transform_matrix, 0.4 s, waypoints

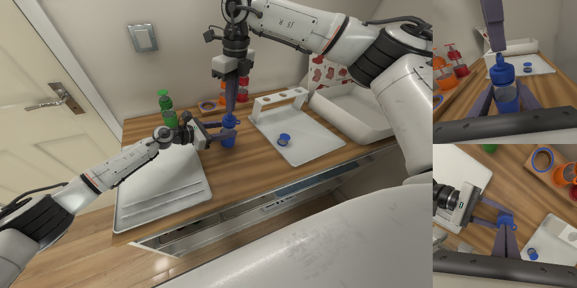R 529 -220 1048, 0 0 -100, 43 -90 0, 2. L 530 -224 945, 14 -95 -27, -99 -15 0, 57. Base. Head -20 49. Camera 144 -27 1341, 62 -23 -75, -34 -94 0
right matrix: 0.902 0.431 -0.004 0.529 0.431 -0.902 -0.002 -0.220 -0.004 0.000 -1.000 1.048; gripper: 0.002
left matrix: 0.040 -0.989 0.139 0.530 -0.268 -0.145 -0.952 -0.224 0.963 0.001 -0.271 0.945; gripper: 0.057
base: 0.000 0.000 0.000
head: -0.351 0.850

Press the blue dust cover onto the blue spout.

right matrix: 0.903 0.431 -0.003 0.529 0.431 -0.903 -0.001 -0.220 -0.003 0.000 -1.000 1.050; gripper: 0.029
left matrix: 0.041 -0.989 0.139 0.530 -0.267 -0.145 -0.953 -0.223 0.963 0.002 -0.270 0.945; gripper: 0.047
